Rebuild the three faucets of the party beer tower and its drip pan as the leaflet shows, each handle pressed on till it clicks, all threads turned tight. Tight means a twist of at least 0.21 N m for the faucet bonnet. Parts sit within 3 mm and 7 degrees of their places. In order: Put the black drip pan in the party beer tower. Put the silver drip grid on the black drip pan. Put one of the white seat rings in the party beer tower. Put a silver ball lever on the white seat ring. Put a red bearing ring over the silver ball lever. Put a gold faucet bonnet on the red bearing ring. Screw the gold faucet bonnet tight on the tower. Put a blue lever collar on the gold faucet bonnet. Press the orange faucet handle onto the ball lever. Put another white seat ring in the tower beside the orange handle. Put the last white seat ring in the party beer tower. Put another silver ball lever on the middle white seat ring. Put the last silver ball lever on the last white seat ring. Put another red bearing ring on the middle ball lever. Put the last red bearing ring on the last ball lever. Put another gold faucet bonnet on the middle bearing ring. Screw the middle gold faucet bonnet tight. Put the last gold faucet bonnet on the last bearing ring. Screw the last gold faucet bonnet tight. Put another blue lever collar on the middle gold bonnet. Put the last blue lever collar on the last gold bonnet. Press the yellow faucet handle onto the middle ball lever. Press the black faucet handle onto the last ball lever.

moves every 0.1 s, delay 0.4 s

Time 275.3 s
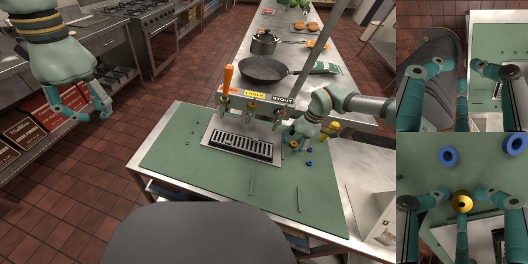C549 R608640357500600500409500458044t500470647i526515646m474515646e627552295 L447561318500600500483500598028t500522647i519489646m481489646e385521290 E500548

R499498499500497500500t500504498i496498498m505497498
R500498499500497500500t500506497i492495496m509495496
R500497499500497500500t500504498i495497498m505497498
R500489499t500504499i495497498m506496498
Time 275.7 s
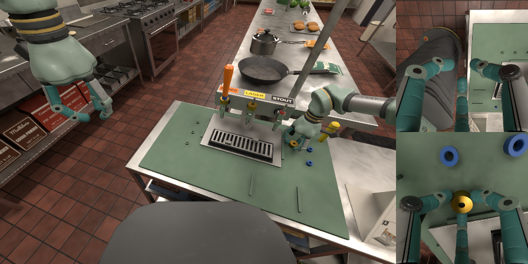C549 R608640357500600500410500456032t500475647i520511646m479512646e627552295 L447561318500600500483500598028t500522647i519489646m481489646e385521290 E500548

R500478498500496500500t500505498i493497497m507496497
R503463495500481500500i493496497m508495497
R507450490500462500500t500506498
R510443486500446500500
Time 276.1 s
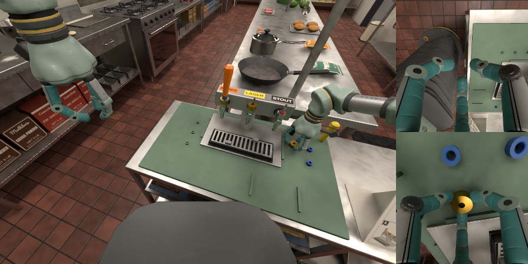C549 R608640357500600500412500453029t500477646i519511645m481511646e627552295 L447561318500600500483500598028t500522647i519489646m481489646e385521290 E500548

R511441484500438500500i492496497
R509442484500434500500t500507497i491495496m509494496
R507442485500433500500t500508497i489494496m510493495
R503441486500433500500t500509496i489494495m511493494
